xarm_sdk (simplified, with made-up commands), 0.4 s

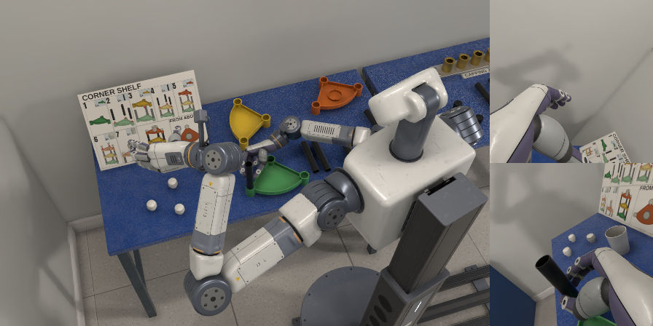R 480 192 111, -61 67 -43, 73 68 0, 19, tips 15 30 124, 23 64 125, 6 64 125, -10 43 55, -22 42 51. L 394 500 617, 89 -9 -45, -11 -99 -3, 96, tips 15 12 123, 21 -106 124, 4 -106 125, -13 -107 122, -28 -104 102. Base. Camera -434 703 1632, 51 -28 -81, -52 -86 -3
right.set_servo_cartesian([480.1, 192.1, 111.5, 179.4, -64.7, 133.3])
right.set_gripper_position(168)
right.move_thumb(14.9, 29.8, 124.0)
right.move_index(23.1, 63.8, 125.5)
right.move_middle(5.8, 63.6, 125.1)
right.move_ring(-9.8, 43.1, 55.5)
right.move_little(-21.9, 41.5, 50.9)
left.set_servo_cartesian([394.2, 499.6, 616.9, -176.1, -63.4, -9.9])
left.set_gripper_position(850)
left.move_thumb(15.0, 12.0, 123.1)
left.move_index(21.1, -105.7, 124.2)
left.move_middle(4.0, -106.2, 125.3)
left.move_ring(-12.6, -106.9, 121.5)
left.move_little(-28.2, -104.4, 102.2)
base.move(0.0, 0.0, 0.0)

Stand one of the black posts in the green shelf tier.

right.set_servo_cartesian([480.1, 191.8, 108.4, 179.5, -64.7, 133.2])
right.set_gripper_position(36)
right.move_thumb(16.4, 50.8, 117.1)
right.move_index(21.5, 51.6, 121.6)
right.move_middle(5.3, 53.9, 121.1)
right.move_ring(-9.9, 43.4, 55.3)
right.move_little(-21.5, 41.5, 50.9)
left.set_servo_cartesian([394.2, 499.8, 616.8, -176.1, -63.4, -9.9])
